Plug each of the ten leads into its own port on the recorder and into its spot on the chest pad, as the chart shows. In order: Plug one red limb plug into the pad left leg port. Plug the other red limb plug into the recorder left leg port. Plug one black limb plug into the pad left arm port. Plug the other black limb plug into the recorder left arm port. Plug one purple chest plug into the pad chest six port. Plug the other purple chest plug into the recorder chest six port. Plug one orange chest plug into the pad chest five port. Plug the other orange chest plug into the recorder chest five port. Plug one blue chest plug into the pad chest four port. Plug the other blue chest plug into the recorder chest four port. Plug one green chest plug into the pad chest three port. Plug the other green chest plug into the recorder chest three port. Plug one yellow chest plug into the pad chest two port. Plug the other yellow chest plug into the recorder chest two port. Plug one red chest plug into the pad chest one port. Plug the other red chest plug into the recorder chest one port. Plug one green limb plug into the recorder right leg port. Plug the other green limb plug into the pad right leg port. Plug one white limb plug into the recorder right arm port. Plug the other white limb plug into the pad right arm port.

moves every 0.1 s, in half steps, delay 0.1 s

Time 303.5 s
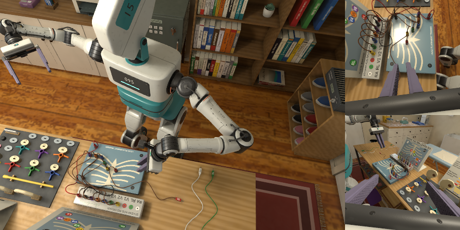C557 R344698428550544426417500444128e359711515 L470742336453588500501500600020e573702352

L571518463499516466500e483492485
L569522463497518466500
L569526461495518465500
L569530461495516465500
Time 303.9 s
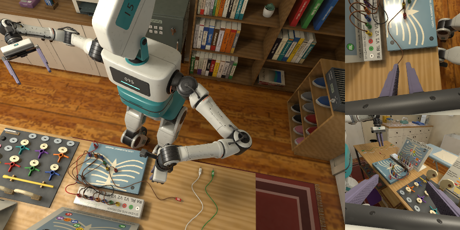C557 R344698428550544426417500444128e359710516 L485746328476597503515500599020e570701350

L567530461492516467500
L567530461492516467500
L567530461490516467500
L565530461488518469500
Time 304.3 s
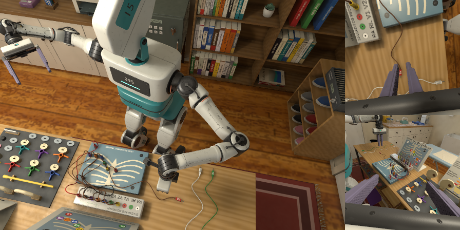C557 R344698428550544426417500444128e359710516 L500753319501600500527500596020e568701348

L557534466488518469500
L548540474488516469500
L532544480488514473500
L517542487490514477500
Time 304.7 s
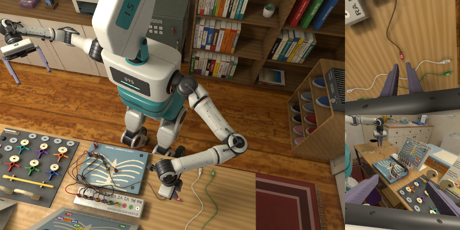C557 R344698428550544426417500444128e359710516 L512761313523597490539500592020e566703347

L508534495493510483500
L504522498495506490500
L500510500
hold
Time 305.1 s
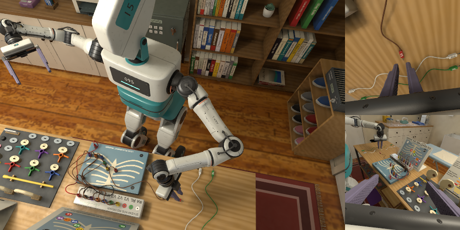C557 R344698428550544426417500444128e359710516 L514767311532593484545500589020e563706346

hold
L502506500496498494500
L502514500495496488500
L500522500492494479500e461508479
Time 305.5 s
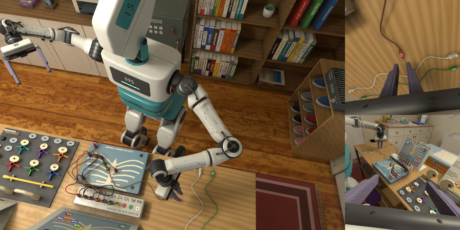C557 R344698428550544426417500444128e359710516 L514768311535592482544500590020e562707345

L500526500488492473500e448510474
L498526498486490471500e440506471
L498528500488490471500e434500471
L500526500488492473500e438498475
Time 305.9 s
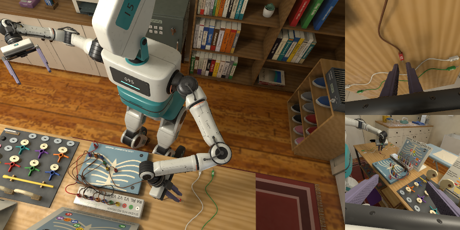C557 R344698428550544426417500444128e359710516 L514774311554581478538499592020e552709340

L500526500490494477500e443496480
L500526500493496485500e461496487
L500526500496498494500e477494492
L500522502e486492495
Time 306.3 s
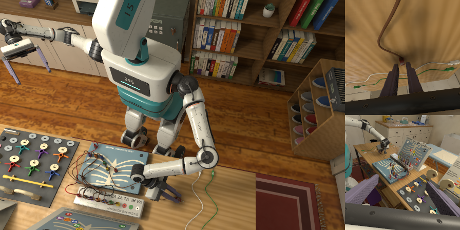C557 R344698428550544426417500444128e359711515 L514780311566571476534500594020e540708336

L500516502e490490495
L498508500e496496498
hold
L500502500500500500480
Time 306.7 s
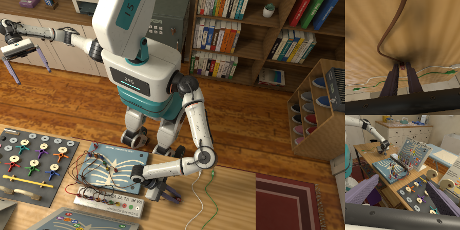C557 R344698428550544426417500444128e359711515 L514782311567570476534500594020e538707335

hold
hold
hold
hold
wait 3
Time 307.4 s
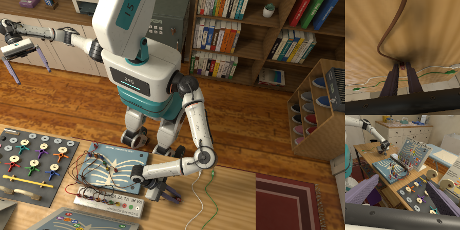C557 R344698428550544426417500444128e359711515 L514782311567570476534500594012e538707335

hold
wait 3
L500490500
L500474500502500502500e506476496
L496450500502500504500e507450492
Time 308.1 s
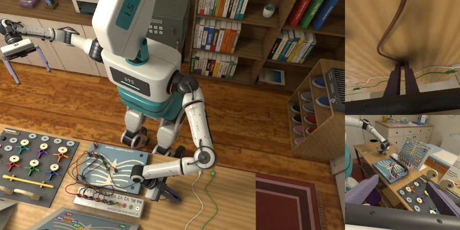C557 R344698428550544426417500444128e359711515 L513782311567570476534500594011e538707335

L488432499502498506500e503432490
L478420498505496512500e503418492
L466412499508494521500e508412501
L454410501510492527500e508412505
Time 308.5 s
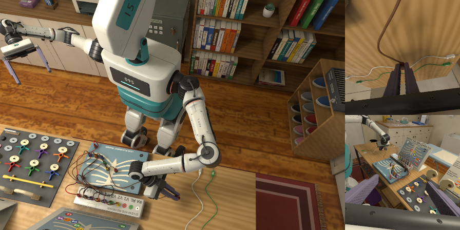C557 R344698428550544426417500444128e359711515 L511768311562575477533501594011e539693333

L446412500512492531500e511412511
L444414500512492533500e513434513
L442414500510492533500
L440416499510492533500
